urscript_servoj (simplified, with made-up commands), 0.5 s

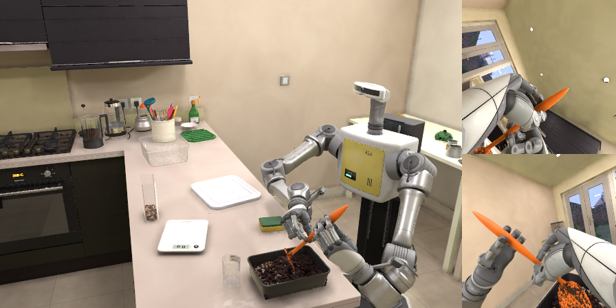R joints 78 11 -69 73 0 -31 126, 737 303 167, 22 84 -50, 89 3 45, 0, tips 18 40 122, 20 62 124, 7 49 68, -11 46 60. L joints 43 23 36 73 122 -76 19, 702 343 240, -24 -87 44, -88 0 -48, 6, tips 17 -41 132, 26 -64 134, 6 -63 135, -12 -62 131. Torso joints 642. Base. Camera 1443 987 791, -51 -79 -34, -84 55 -2
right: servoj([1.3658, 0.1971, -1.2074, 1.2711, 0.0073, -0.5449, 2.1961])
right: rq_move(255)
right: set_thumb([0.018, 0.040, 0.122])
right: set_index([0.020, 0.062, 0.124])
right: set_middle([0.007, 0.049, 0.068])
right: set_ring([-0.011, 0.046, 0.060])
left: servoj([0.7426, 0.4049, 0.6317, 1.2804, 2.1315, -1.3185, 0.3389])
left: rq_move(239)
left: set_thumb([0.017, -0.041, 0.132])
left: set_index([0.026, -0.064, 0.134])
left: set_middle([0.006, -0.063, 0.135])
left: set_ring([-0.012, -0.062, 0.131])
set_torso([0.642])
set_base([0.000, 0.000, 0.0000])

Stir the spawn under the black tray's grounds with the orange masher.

right: servoj([1.3645, 0.1978, -1.2066, 1.2717, 0.0047, -0.5435, 2.1960])
right: set_thumb([0.019, 0.053, 0.117])
right: set_index([0.021, 0.049, 0.117])
left: servoj([0.7434, 0.4081, 0.6319, 1.2781, 2.1315, -1.3193, 0.3414])
left: rq_move(255)
left: set_thumb([0.010, -0.073, 0.117])
left: set_index([0.022, -0.044, 0.126])
left: set_middle([0.006, -0.054, 0.131])
left: set_ring([-0.011, -0.056, 0.128])
